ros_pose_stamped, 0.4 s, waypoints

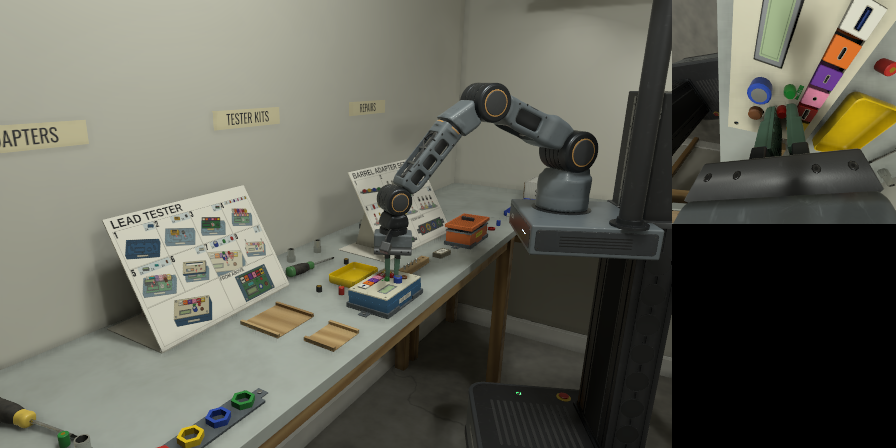R 526 250 64, 0 0 -100, 100 5 0, 11. Base. Camera 479 1469 540, 15 -95 -28, -99 -16 -1
pose: {position: {x: 0.5264, y: 0.2499, z: 0.0644}, orientation: {x: 0.689, y: 0.725, z: 0.003, w: 0.000}}
gripper: {position: 0.0106}
base: {forward: 0.0000, left: 0.0000, turn_left: 0.000}

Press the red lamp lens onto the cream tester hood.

pose: {position: {x: 0.5254, y: 0.2498, z: 0.0484}, orientation: {x: 0.689, y: 0.725, z: -0.001, w: 0.001}}
gripper: {position: 0.0004}
